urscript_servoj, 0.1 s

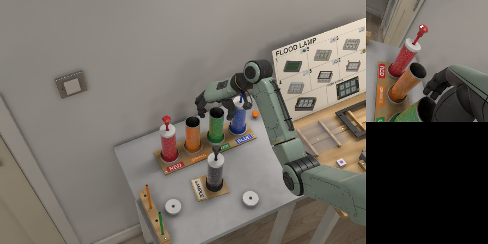R joints -9 36 84 28 -94 -45, 700 209 153, 2 -2 -100, 46 89 -1, 74, tips 19 10 149, 31 103 150, 8 102 150, -13 48 79. Torso joints 660. Camera -217 495 1339, 60 -11 -79, -21 -98 -2
servoj([-0.1650, 0.6267, 1.4654, 0.4841, -1.6485, -0.7922])
rq_move(91)
set_thumb([0.019, 0.010, 0.149])
set_index([0.031, 0.103, 0.150])
set_middle([0.008, 0.102, 0.150])
set_ring([-0.013, 0.048, 0.079])
set_torso([0.660])

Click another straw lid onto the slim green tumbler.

servoj([-0.1651, 0.6417, 1.4834, 0.4855, -1.6775, -0.7767])
set_middle([0.008, 0.103, 0.151])
